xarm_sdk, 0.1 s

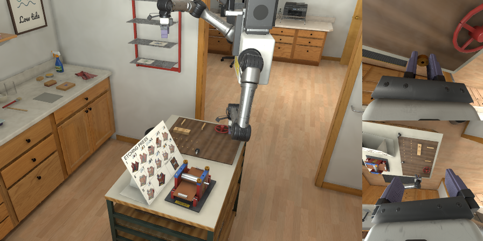R 544 -87 699, 0 0 -100, 0 -100 0, 94. L 86 59 85, 0 -1 -100, -9 -100 1, 24. Base. Camera 345 1841 1195, 4 -86 -50, -100 -5 1
right.set_servo_cartesian([544.1, -86.7, 699.3, -180.0, 0.0, 0.0])
right.set_gripper_position(850)
left.set_servo_cartesian([86.2, 58.5, 85.3, 179.3, 0.2, -5.1])
left.set_gripper_position(220)
base.move(0.0, 0.0, 0.0)

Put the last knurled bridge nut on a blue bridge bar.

right.set_servo_cartesian([544.2, -86.6, 699.2, -180.0, 0.0, 0.0])
left.set_servo_cartesian([114.4, 102.6, 103.3, 179.5, -0.2, 3.4])
left.set_gripper_position(1)
base.move(0.1, 0.1, 0.0)
